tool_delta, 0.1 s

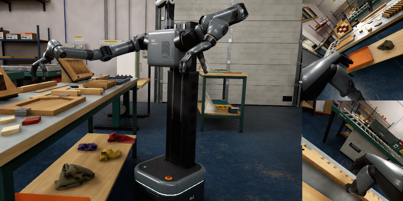R -691 134 1567, 0 100 -1, -100 0 9, 40, tips 17 20 123, 26 75 125, 6 77 124, -15 79 121. L 195 55 1165, -1 100 0, 97 1 24, 96, tips 17 13 122, 29 -106 123, 6 -107 125, -18 -107 121. Base. Camera 1051, 0 17 99, 100 -2 0

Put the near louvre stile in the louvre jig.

R501503514500500500507t499495500i501503500m500501500r500500500 L500500500 B500500500
